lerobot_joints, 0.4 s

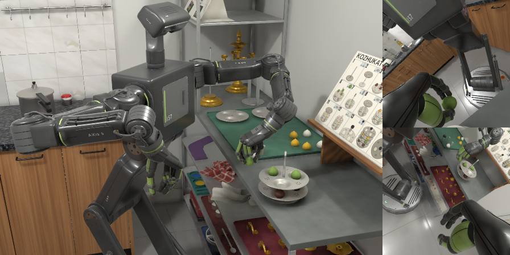R joints 74 100 -61 122 118 -84 -50, 279 -379 223, -7 -22 -97, 26 94 -23, 18, tips 15 31 124, 23 63 126, 6 63 125, -10 40 66, -21 39 60. L joints 97 38 -108 103 133 -71 -91, 344 94 124, -3 -2 -100, 80 60 -4, 23, tips 14 -27 124, 23 -65 125, 6 -66 125, -10 -43 56, -22 -41 51. Torso joints 458. Base. Camera 864 -1191 800, -47 80 -37, 86 50 -1
{"right_j1.pos": 74.1, "right_j2.pos": 100.0, "right_j3.pos": -61.4, "right_j4.pos": 122.2, "right_j5.pos": 117.8, "right_j6.pos": -84.5, "right_j7.pos": -50.1, "right_grip.pos": 18, "right_thumb_x.pos": 15.0, "right_thumb_y.pos": 30.6, "right_thumb_z.pos": 124.4, "right_index_x.pos": 23.3, "right_index_y.pos": 63.4, "right_index_z.pos": 125.7, "right_middle_x.pos": 6.1, "right_middle_y.pos": 63.1, "right_middle_z.pos": 125.3, "right_ring_x.pos": -10.1, "right_ring_y.pos": 40.4, "right_ring_z.pos": 66.0, "right_little_x.pos": -21.1, "right_little_y.pos": 39.0, "right_little_z.pos": 59.7, "left_j1.pos": 96.5, "left_j2.pos": 37.6, "left_j3.pos": -108.2, "left_j4.pos": 103.3, "left_j5.pos": 132.8, "left_j6.pos": -71.2, "left_j7.pos": -90.9, "left_grip.pos": 24, "left_thumb_x.pos": 14.1, "left_thumb_y.pos": -27.4, "left_thumb_z.pos": 124.0, "left_index_x.pos": 23.5, "left_index_y.pos": -64.9, "left_index_z.pos": 125.2, "left_middle_x.pos": 6.0, "left_middle_y.pos": -65.9, "left_middle_z.pos": 124.6, "left_ring_x.pos": -9.9, "left_ring_y.pos": -43.1, "left_ring_z.pos": 56.1, "left_little_x.pos": -21.9, "left_little_y.pos": -41.4, "left_little_z.pos": 50.7, "t1.pos": 458.5, "forward.pos": 0.0, "left.pos": 0.0, "turn_left.pos": 0.0}

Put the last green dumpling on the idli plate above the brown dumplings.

{"right_j1.pos": 74.3, "right_j2.pos": 100.0, "right_j3.pos": -61.2, "right_j4.pos": 122.3, "right_j5.pos": 118.0, "right_j6.pos": -84.7, "right_j7.pos": -49.9, "right_grip.pos": 18, "right_thumb_x.pos": 14.9, "right_thumb_y.pos": 31.5, "right_thumb_z.pos": 124.4, "right_index_x.pos": 23.3, "right_index_y.pos": 63.4, "right_index_z.pos": 125.7, "right_middle_x.pos": 6.0, "right_middle_y.pos": 62.8, "right_middle_z.pos": 125.1, "right_ring_x.pos": -10.2, "right_ring_y.pos": 40.7, "right_ring_z.pos": 65.9, "right_little_x.pos": -20.8, "right_little_y.pos": 39.0, "right_little_z.pos": 59.6, "left_j1.pos": 95.1, "left_j2.pos": 19.7, "left_j3.pos": -105.5, "left_j4.pos": 72.4, "left_j5.pos": 135.4, "left_j6.pos": -91.8, "left_j7.pos": -111.6, "left_grip.pos": 8, "left_thumb_x.pos": 15.4, "left_thumb_y.pos": -38.0, "left_thumb_z.pos": 121.9, "left_index_x.pos": 23.4, "left_index_y.pos": -60.0, "left_index_z.pos": 124.2, "left_middle_x.pos": 6.0, "left_middle_y.pos": -61.8, "left_middle_z.pos": 123.8, "left_ring_x.pos": -10.1, "left_ring_y.pos": -43.0, "left_ring_z.pos": 56.0, "left_little_x.pos": -21.4, "left_little_y.pos": -41.2, "left_little_z.pos": 50.9, "t1.pos": 457.1, "forward.pos": -0.1, "left.pos": 0.1, "turn_left.pos": 0.0}
